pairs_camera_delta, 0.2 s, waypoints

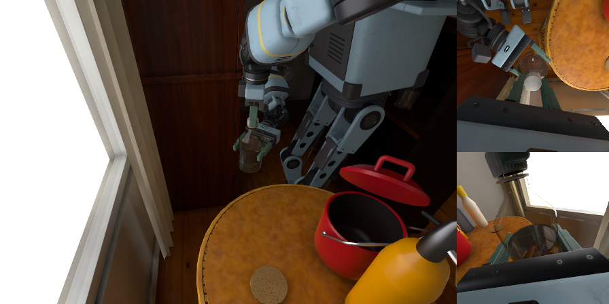R 63 -2 773, -57 62 -54, -82 -37 44, 79. L 74 -98 713, 1 77 64, -13 64 -76, 32. Camera 1259, 0 -78 -63

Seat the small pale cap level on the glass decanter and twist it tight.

R: position x=+1 y=-2 z=-1 rotation rx=-0.3 ry=-0.4 rz=-1.0 grip=+31 | L: position x=+2 y=+2 z=+1 rotation rx=-0.2 ry=+0.9 rz=+0.6 grip=-32
